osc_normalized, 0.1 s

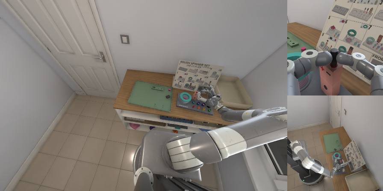R 604 -290 1006, 81 58 -7, 58 -81 -1, 6, tips 0 -17 158, 30 110 169, 0 12 160, -30 104 171. Base. Camera 11 165 1724, 56 7 -83, 13 -99 0

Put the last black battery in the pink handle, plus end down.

[0.000, 0.000, -0.015, 0.000, 0.000, 0.000, 1.00, 0.000, 0.000, 0.000, 0.000, 0.000, 0.000, 0.000, 0.000, 0.000, 0.000, 0.000, 0.000, 0.000, 0.000, 0.000]
